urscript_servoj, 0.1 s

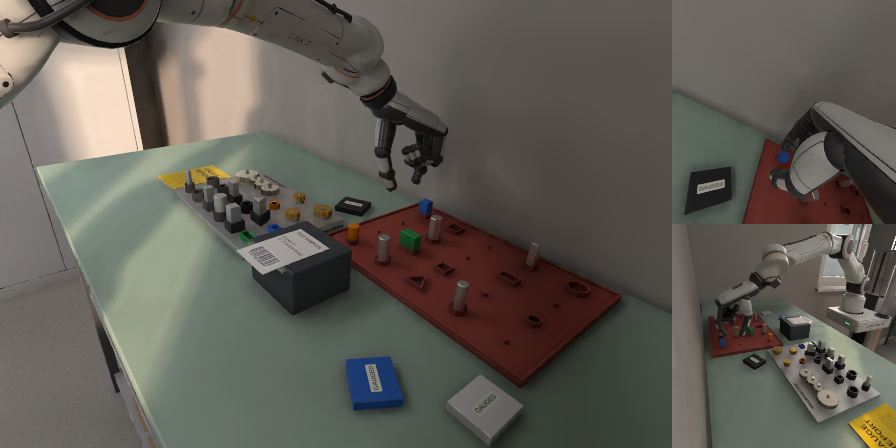R joints -17 52 54 -41 47 33, 891 203 91, 7 -2 -100, 98 -19 8, 22, tips 21 36 177, 21 97 178, 9 62 105, -14 57 94, -30 55 85. Torso joints 479. Base. Camera 278 -319 394, 57 68 -46, 78 -63 3
servoj([-0.3025, 0.9038, 0.9447, -0.7224, 0.8120, 0.5773])
rq_move(214)
set_thumb([0.021, 0.036, 0.177])
set_index([0.021, 0.097, 0.178])
set_middle([0.009, 0.062, 0.105])
set_ring([-0.014, 0.057, 0.094])
set_little([-0.030, 0.055, 0.085])
set_torso([0.479])
set_base([0.000, 0.000, 0.0000])

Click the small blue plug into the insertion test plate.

servoj([-0.2576, 0.9148, 0.9274, -0.6017, 0.7371, 0.4331])
rq_move(213)
set_ring([-0.014, 0.057, 0.093])
set_little([-0.030, 0.056, 0.084])
set_base([0.000, 0.000, -0.0002])
